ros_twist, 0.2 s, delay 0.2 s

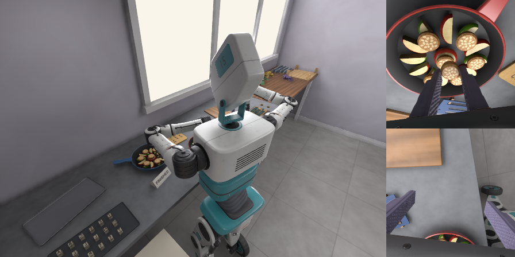R 389 -423 1038, 1 0 -100, -99 13 -1, 128. L 385 -112 950, 38 -27 -88, 60 80 1, 33. Base. Camera -372 480 1718, 69 -45 -57, -55 -84 0

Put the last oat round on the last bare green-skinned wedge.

right_twist: {linear: {x: 0.000, y: 0.000, z: 0.000}, angular: {x: 0.00, y: 0.00, z: 0.00}}
right_gripper: {position: 0.128}
left_twist: {linear: {x: -0.044, y: -0.099, z: -0.099}, angular: {x: 0.00, y: -0.03, z: -0.06}}
left_gripper: {position: 0.031}
cmd_vel: {linear: {x: 0.000, y: 0.000}, angular: {z: 0.00}}
